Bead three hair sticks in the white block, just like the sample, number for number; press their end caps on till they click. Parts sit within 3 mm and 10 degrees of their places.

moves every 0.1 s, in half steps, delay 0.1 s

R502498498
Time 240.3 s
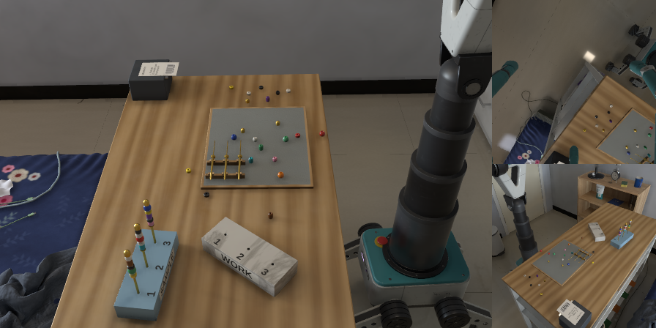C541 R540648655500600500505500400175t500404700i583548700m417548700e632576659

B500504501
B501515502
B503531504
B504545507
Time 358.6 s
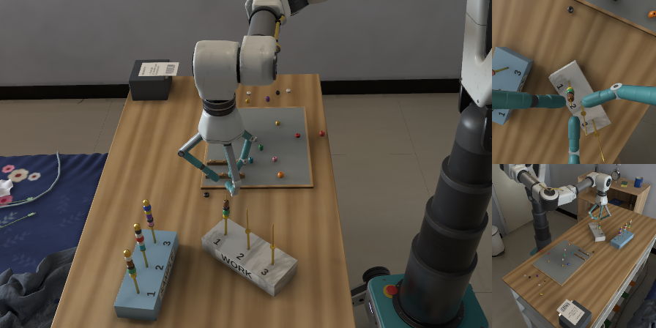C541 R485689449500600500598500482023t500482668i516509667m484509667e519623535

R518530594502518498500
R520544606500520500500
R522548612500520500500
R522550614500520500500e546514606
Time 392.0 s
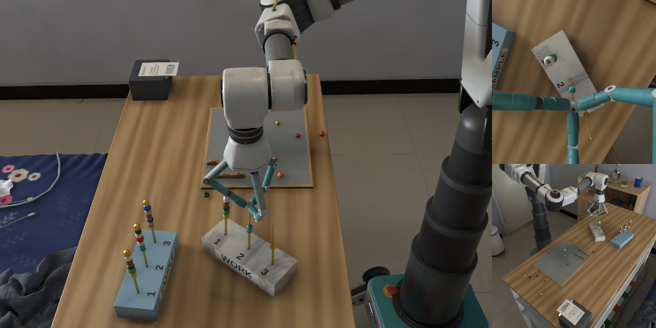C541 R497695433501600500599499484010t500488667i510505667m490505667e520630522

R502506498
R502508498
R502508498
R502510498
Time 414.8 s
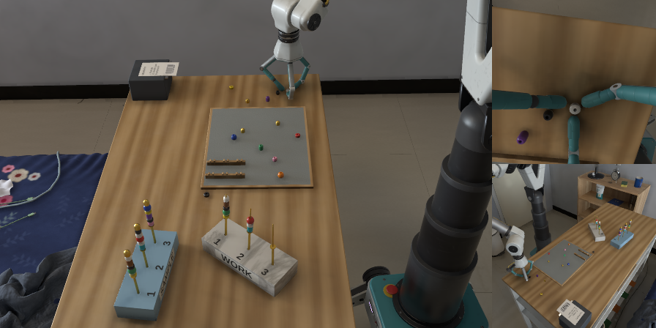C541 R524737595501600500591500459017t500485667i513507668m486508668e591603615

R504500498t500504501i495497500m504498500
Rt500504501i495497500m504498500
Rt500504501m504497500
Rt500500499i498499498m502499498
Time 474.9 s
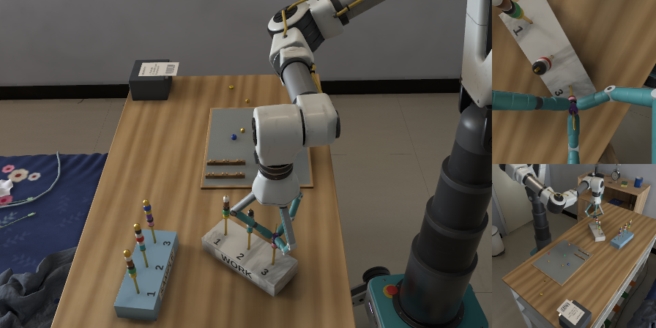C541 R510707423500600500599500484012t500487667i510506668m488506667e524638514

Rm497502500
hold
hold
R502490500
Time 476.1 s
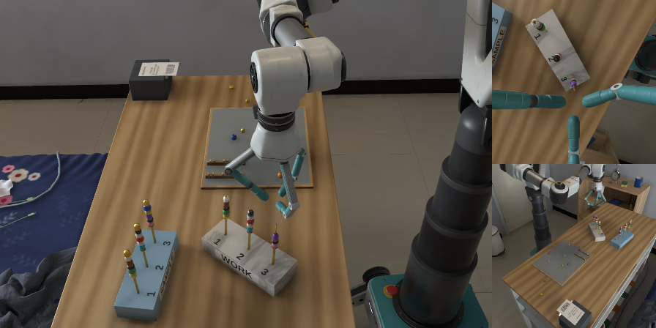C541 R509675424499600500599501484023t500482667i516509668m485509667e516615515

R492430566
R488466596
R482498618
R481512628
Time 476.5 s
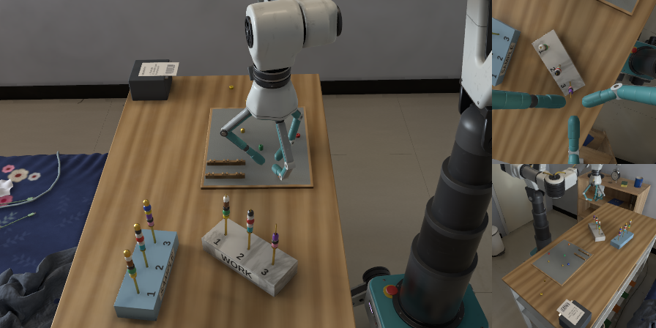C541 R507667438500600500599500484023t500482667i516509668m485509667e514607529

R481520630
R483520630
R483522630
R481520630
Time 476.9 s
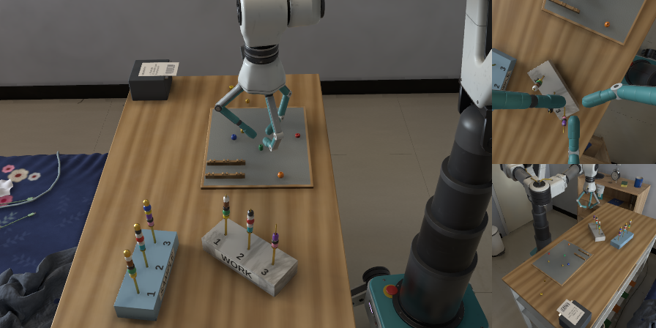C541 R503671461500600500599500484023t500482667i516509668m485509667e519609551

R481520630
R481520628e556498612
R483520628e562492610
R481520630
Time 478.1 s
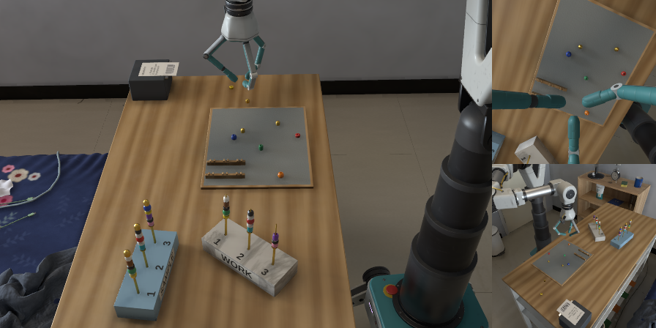C541 R492682530500600500599500484023t500482667i516509668m485509667e554607598

R481520630
R481520630
R481520630
R483518630
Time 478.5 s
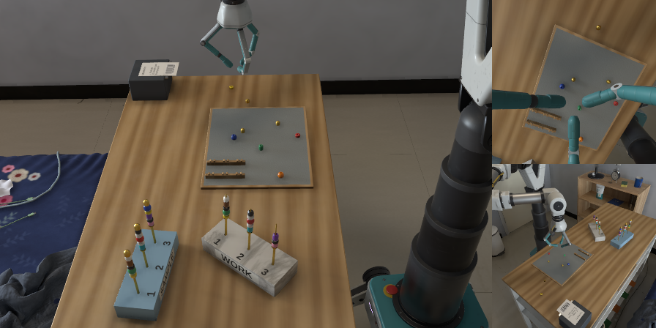C541 R488686553500600500599499484023t500482667i516509668m485509667e564606605

R483518630
R481518630
R481518630
R481522630
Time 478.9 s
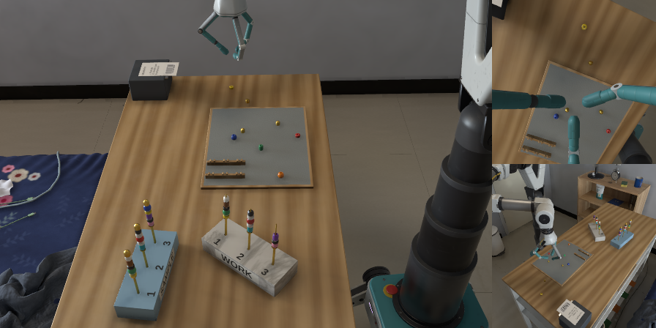C541 R485690576501600500599499484023t500482667i516509668m485509667e570605608

R483526628
R482538618
R486564594
R492592564e478524488
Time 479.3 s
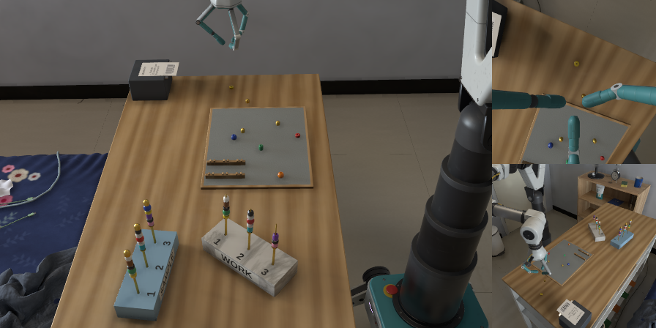C541 R481697597501600499599499484023t500482667i516509668m485509667e571606609

R496614532
R500624512
R502624502
R504614498
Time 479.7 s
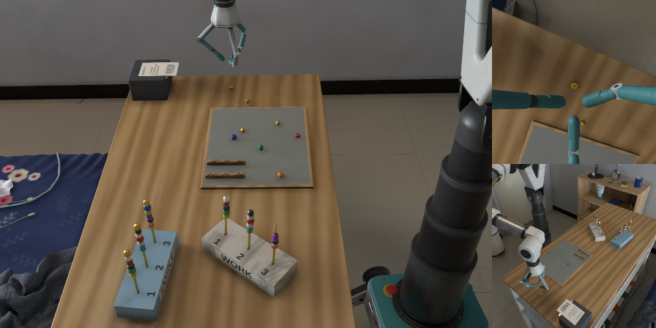C541 R481718602501600500599499484023t500482667i516509668m485509667e567612606

R504590498
R504562496
R504532498
hold
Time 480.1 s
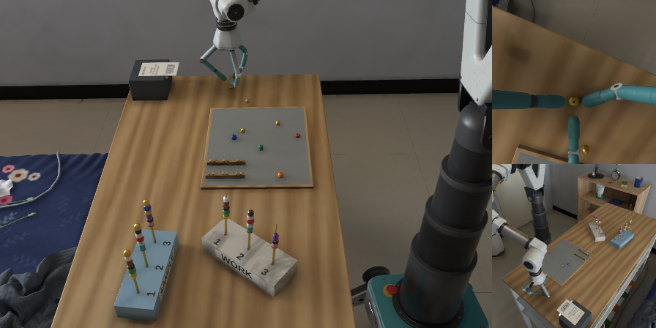C541 R481731602500600500599500484023t500482667i516509668m485509667e564618603

hold
hold
R504508496
R504520494
R504528494
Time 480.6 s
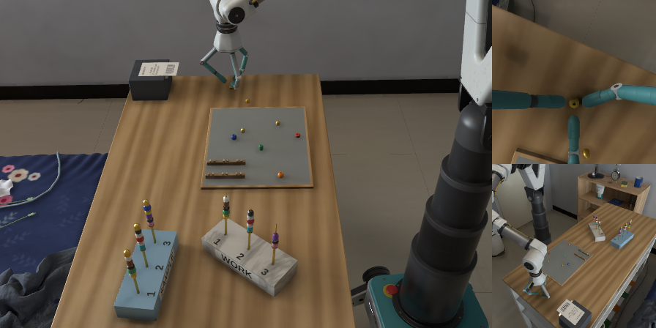C541 R481733602500600500599500484023t500482667i516509668m485509667e564619602

R504524496
R504514498
hold
hold
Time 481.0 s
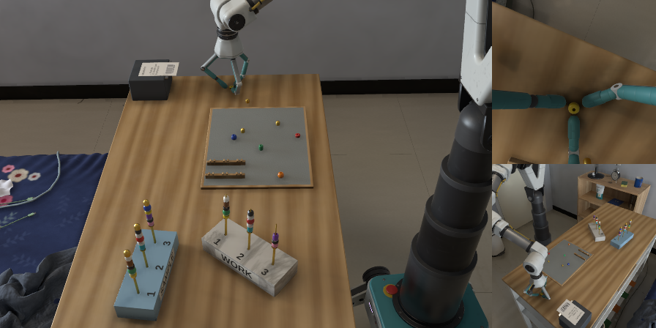C541 R481737601500600500599500484023t500482667i516509668m485509667e563620601

Rt500502501i497498500m502499500
Rt500504501i496497500m504498500
Ri496497500
Rt500504501i496497500m504498501
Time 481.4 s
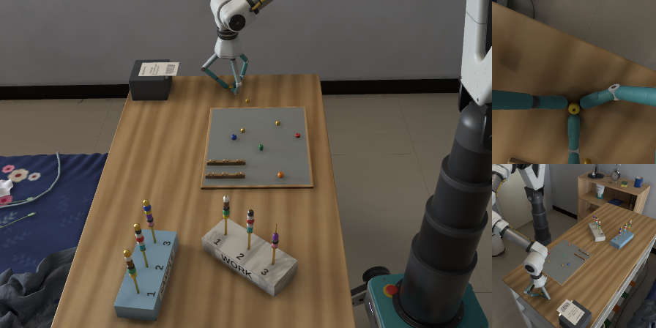C541 R481737601500600500599500484015t500485667i512507668m488507667e563620601

Rt500504500i495498500m504498500
Rt500505500i495498500m504498500
Rt500501500i499500499m501499499
Rt500501499i497498498m503498498
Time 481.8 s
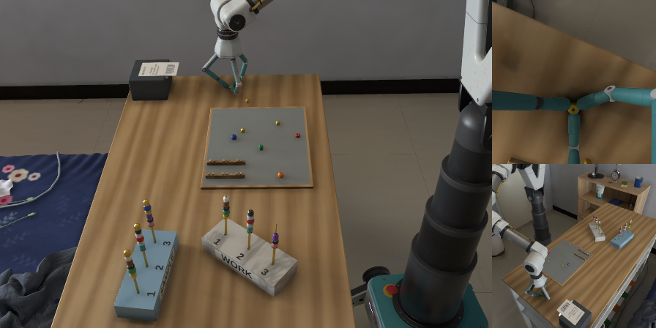C541 R481737601500600500599500484010t500489667i509505668m490506668e563620601

hold
R502498496
R502492494i498499499
R506476478
R510460456
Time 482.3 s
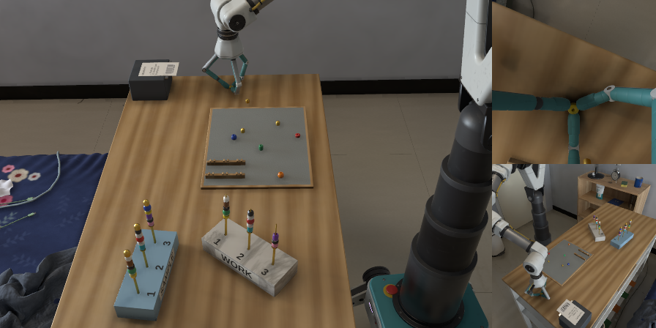C541 R481737601500600500599500484010t500488667i509505667m490506667e564620602

R516452424e508478512
R520454396e502480508
R522460376
R521464370
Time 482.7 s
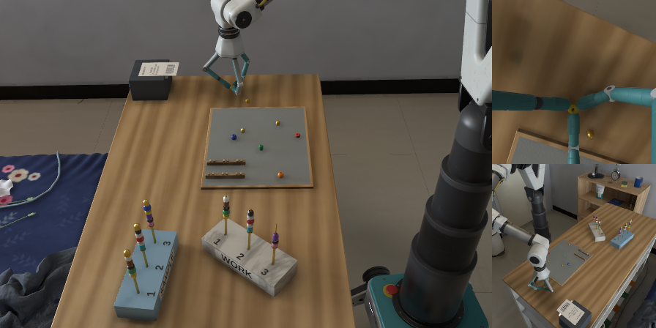C541 R483729588500600500599500484010t500488667i509505667m490506667e565616604

R523466370
R523466370
R523466368
R523466368
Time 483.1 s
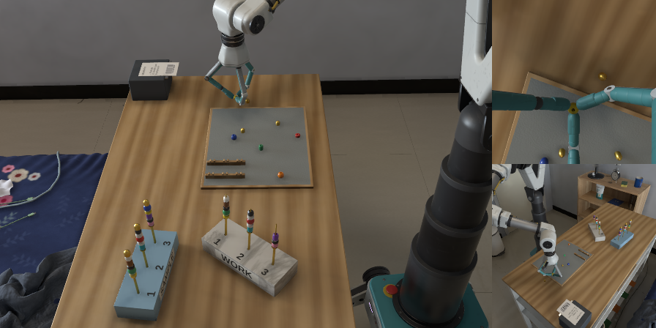C541 R487724565500600500599500484010t500488667i509505667m490506667e563617603

R523466368
R523466370e462512472
R521466368e456510468
R521468370
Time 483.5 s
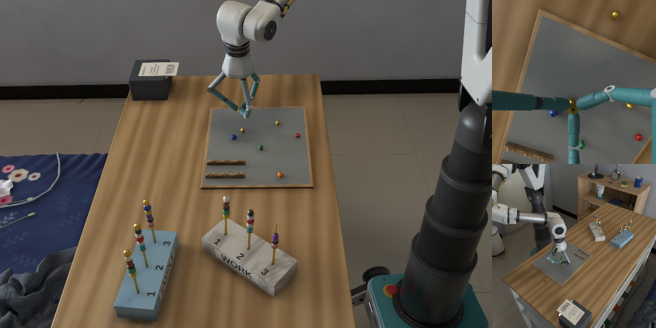C541 R491718543500600500599500484010t500488667i509505667m490506667e557619598

R523468370500500498500
R523466370
R523466368
R523466368
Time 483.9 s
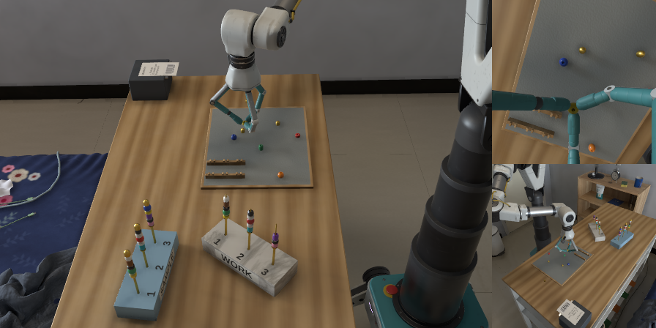C541 R494713520500600500599500484010t500488667i509505667m490506667e548623589

R523466370
R523466370
R523468370
R523468370
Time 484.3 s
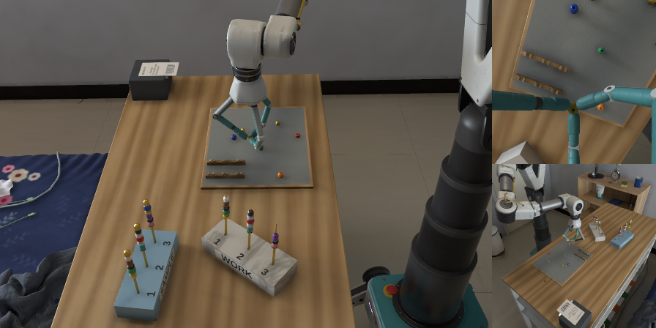C541 R498707498500600500599500484010t500488667i509505667m490506667e538626577

R523468370e446508412
R523466370
R523466370
R523466370
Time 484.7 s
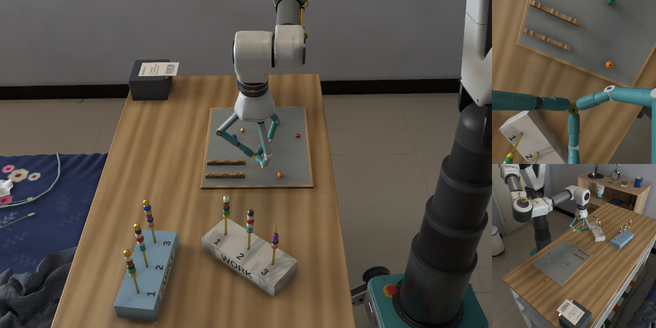C541 R502702476501600500599500484010t500488667i509505667m490506667e528628560

R523466368
R523466370
R523468370
R523468372
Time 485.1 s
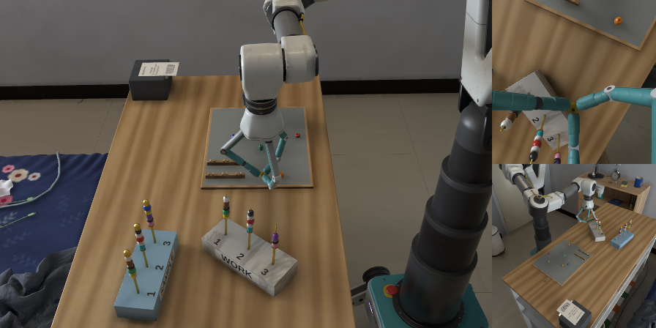C541 R505697453501600501599499484010t500488667i509505667m490506667e521628540

R523470376
R522472386
R518476406498500502500
R514482426
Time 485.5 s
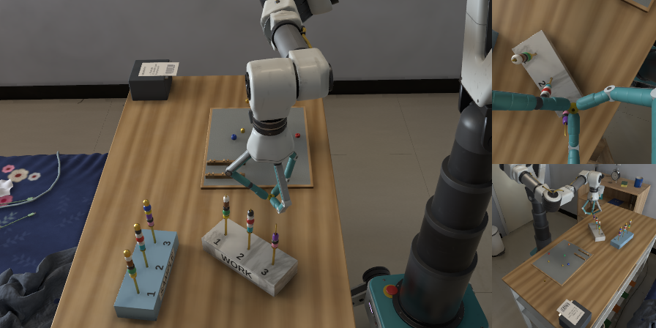C541 R509692432501600501599499484010t500488667i509505667m490506667e519627521

R512494446
R508504462
R506508478
hold
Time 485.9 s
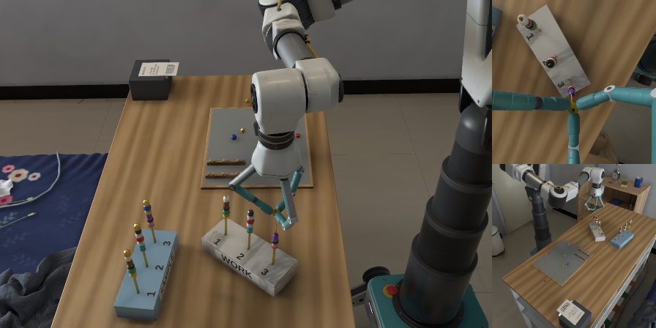C541 R510691423500600500599500484010t500488667i509505667m490506667e519627514

hold
hold
R502498498
hold
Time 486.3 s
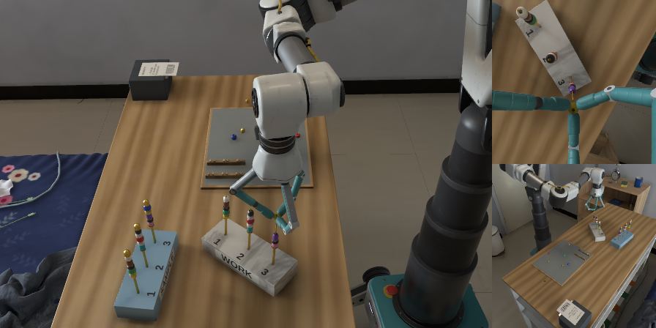C541 R510692422500600500599500484010t500488667i509505667m490506667e519627514

R502502498
R502506500
R502510500
R500512500
R500512500
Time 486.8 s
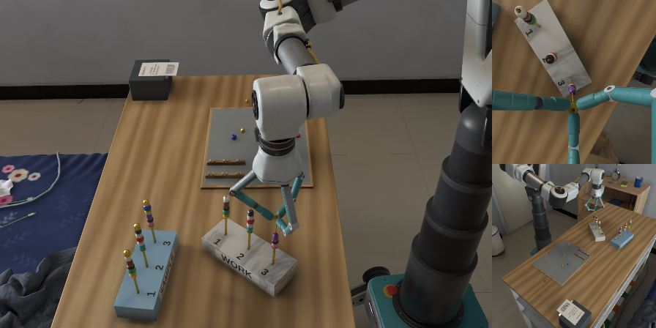C541 R510693423500600500599500484010t500488667i509505667m490506667e520628514

R502512500
R502510500i497499498
R502508498
R502506498
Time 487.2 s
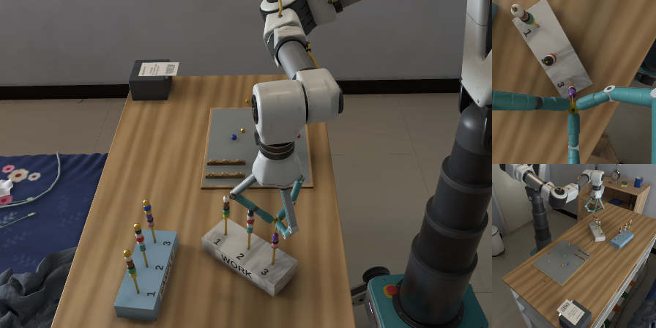C541 R510696423500600500599500484009t500488667i509505667m490505667e520629514

R502508498
R502510498
R502512498
R502512498
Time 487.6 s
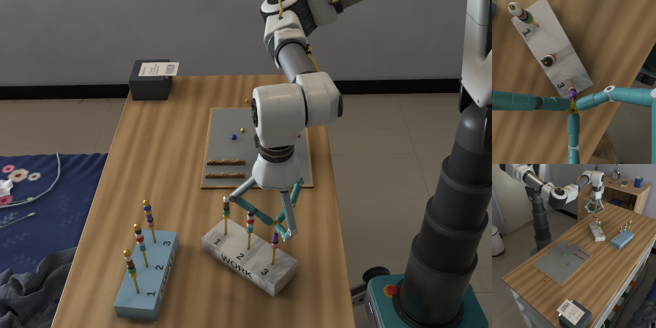C541 R510697423500600500599500484009t500488667i509505667m490505667e520630514

R504512498
R504512498
R502512498
R502512498
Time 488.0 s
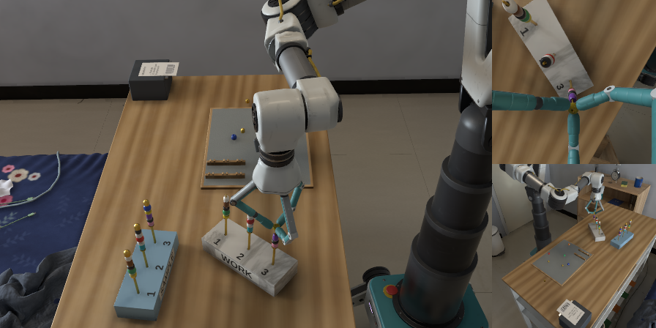C541 R510700423500600500599500484009t500488667i509505667m490505667e521631514

R502512498
R502512498
R502514498
R502510498
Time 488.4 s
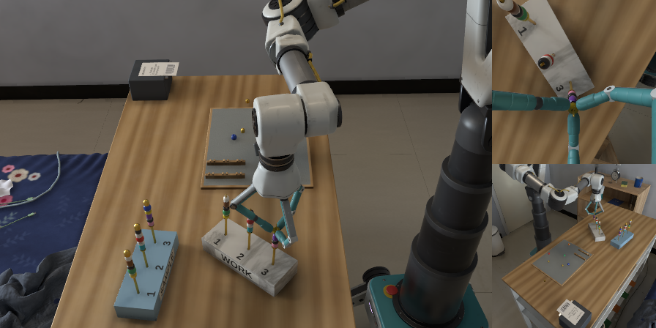C541 R510702423500600500599500484009t500488667i509505667m490505667e521632514

hold
hold
R504500500
hold
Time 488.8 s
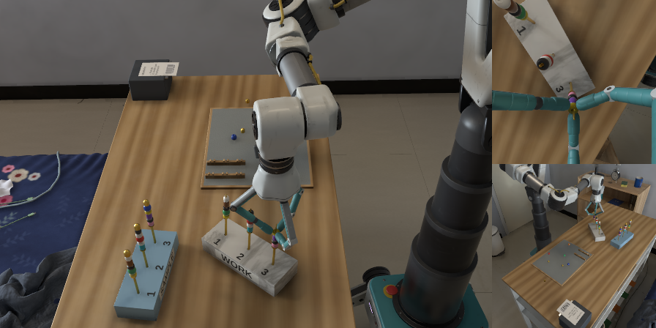C541 R510703423500600500599500484009t500488667i509505667m490505667e521632514

hold
R502498498
Ri499499499m502499499
Rt500501500i499500500m501500500
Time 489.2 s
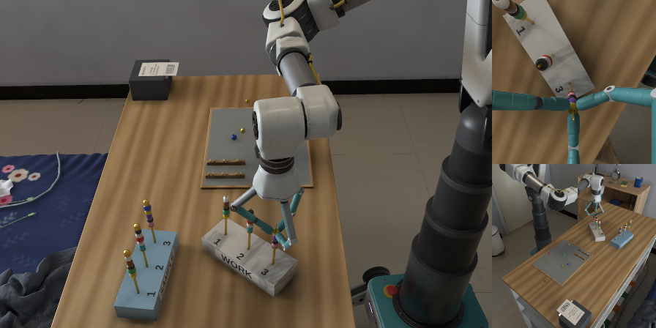C541 R510703423500600500599500484010t500488667i509505667m490505667e521632514

Rt500499500i501500500m499500500
Rt500498500i501501500m499501500
Rt500498500i502501500m498501500
Rt500497500i502502500m498501500
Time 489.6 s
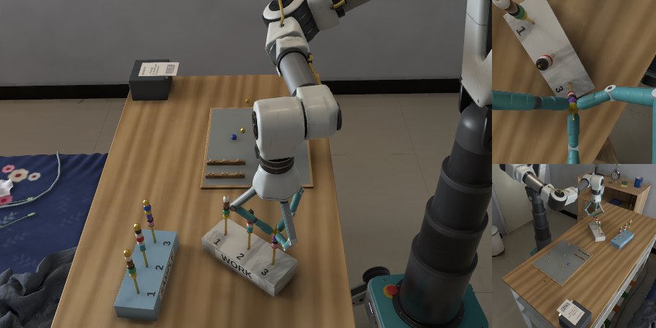C541 R510703423500600500599500484013t500486667i511505667m489506668e521632514

Rt500496500i505503500m495503500
hold
Ri503502500
hold
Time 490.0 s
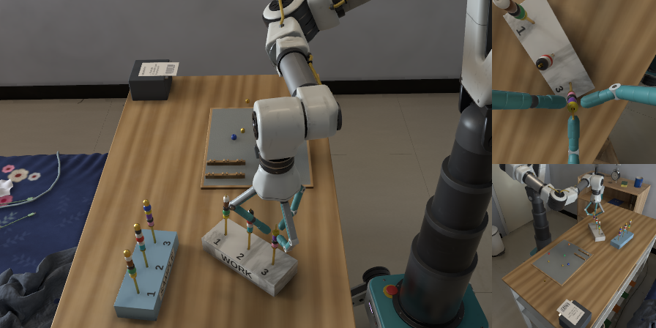C541 R510703423500600500599500484023t500482667i515509667m484509668e521632514

R502494498
R502470498
R502442500
R498418510
R496414526
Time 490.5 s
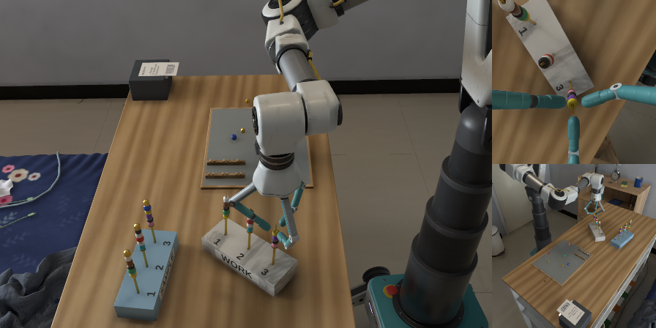C541 R510697423500600500599500484023t500482667i516509667m484509668e520629515

R490440548502506498500
R486472570502512498500
R480508592502518498500
R478528610500520500500
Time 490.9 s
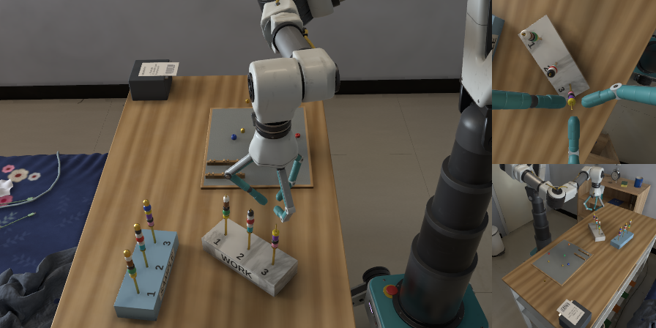C541 R508688432500600500598500480023t500482667i516509667m484509668e519626525

R477540622500520500500
R475544626500520500500e524510618
R475544626502520500500e530508614
R472544624502520500500
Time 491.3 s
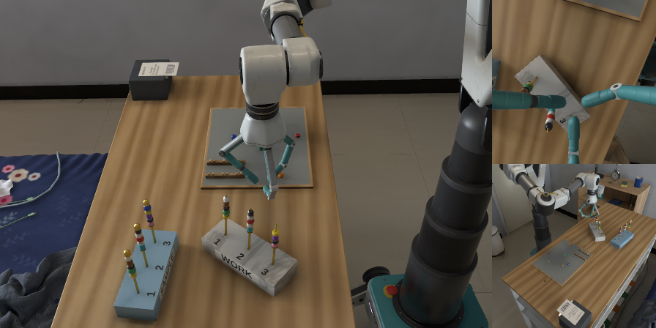C541 R503695453500600499595499468023t500482667i516509667m484509668e523629545

R474544624502518500500
R474544624500518500500
R474544624500520500500
R474544624500520500500
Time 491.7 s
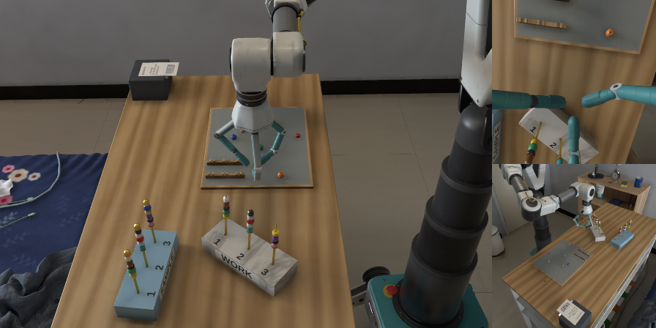C541 R498703475501600500591499458023t500482667i516509667m484509668e531630563

R473542626502520500500
R473542626502520500500
R473542626502520500500
R474544624500520502500
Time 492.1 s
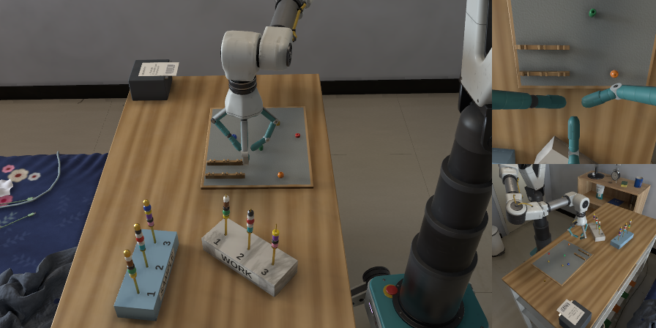C541 R493711497501600500585499447023t500482667i516509667m484509668e540630577

R475542624500520502500
R475542624500520502500
R476538614500520500500e540486546
R478536602502520500500e534486538
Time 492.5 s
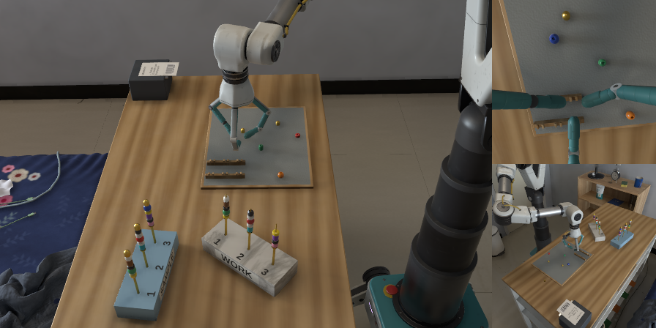C541 R489719519501600500578499437023t500482667i516509667m484509668e549628588

R482530582502514500500
R488526562502510502500
R492526542
R496526528
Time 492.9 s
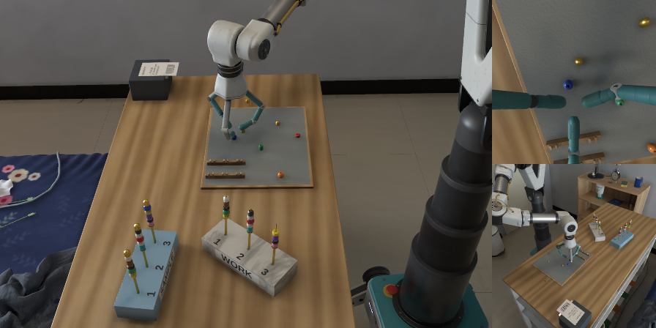C541 R485725533501600500572499431023t500482667i516509667m484509668e552627591

R498520516500500500500
hold
hold
hold
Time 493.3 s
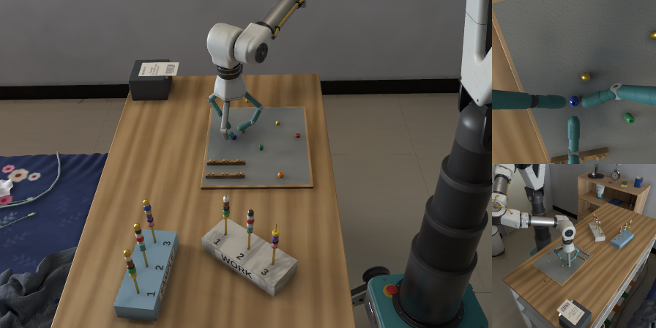C541 R485728536501600500572499430023t500482667i516509667m484509668e553628591

R504508496
R504520494
R504528494
R502526496
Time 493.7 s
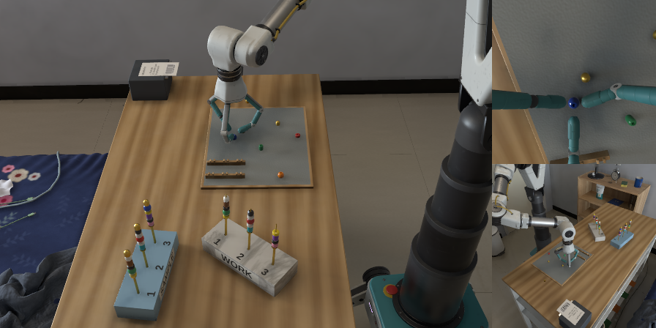C541 R485731536501600500572499430023t500482667i516509667m484509668e553629590

R502516496
hold
hold
R502498500
